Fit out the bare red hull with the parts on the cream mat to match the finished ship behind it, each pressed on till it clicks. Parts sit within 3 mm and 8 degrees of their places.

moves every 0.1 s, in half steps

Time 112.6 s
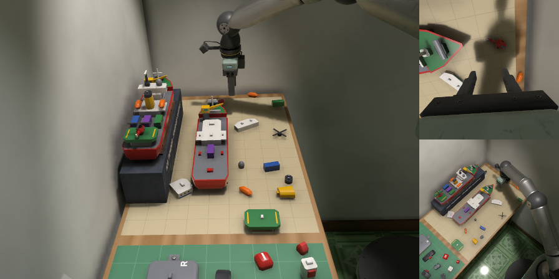C533 R512643544503600507512493599055e584551499

R522508523505558504500
R522510523505560504500
R522508523505560504500
R521508522506558505500
R522508523506558505500
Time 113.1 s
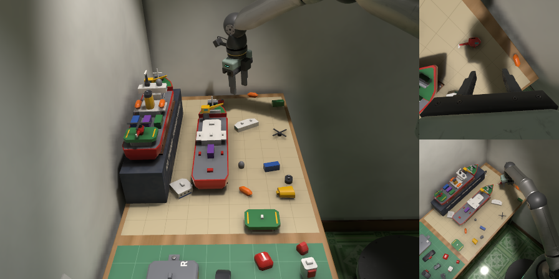C533 R518645551504599510568490572055e584550498

R522508523506558505500
R521510525505558507500
R522508523505558507500
R522508523506558505500
R521508522505558507500
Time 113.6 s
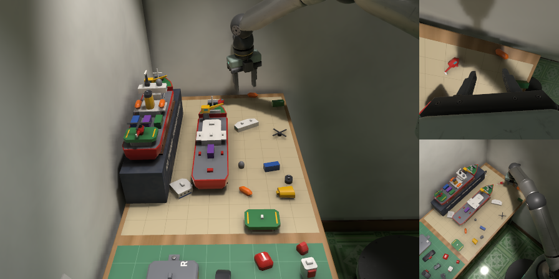C533 R525648558505599513597492524055e583550497

R521508522507558508500
R522508523507558508500
R521508522507558508500
R521508522505554507500
R513506513503532503500
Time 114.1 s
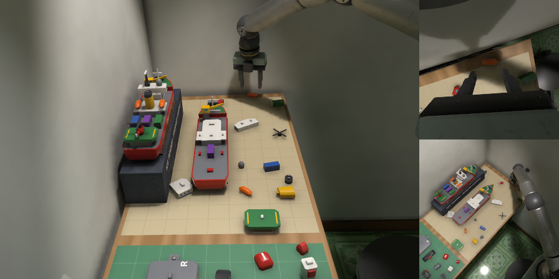C533 R530650564506599515595499469055e583551496

R505502504
hold
hold
R500518503502492501500
R503536505502488501500
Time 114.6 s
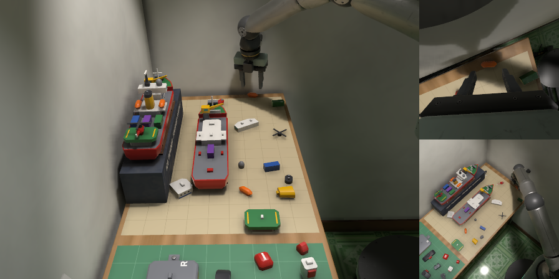C533 R531650564506599516594500466055e582552496

R504542508500490500500
R502538507500494500494
R501532506
R502522504
R500512503
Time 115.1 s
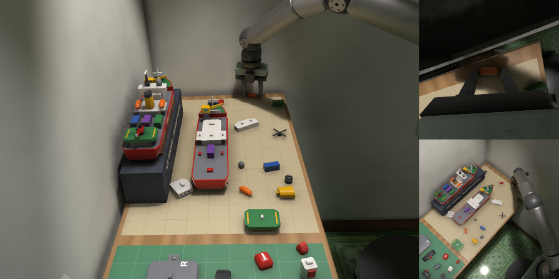C533 R532661566505598517596500472049e581557499

hold
R500500500
hold
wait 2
R500500500500500500495
hold
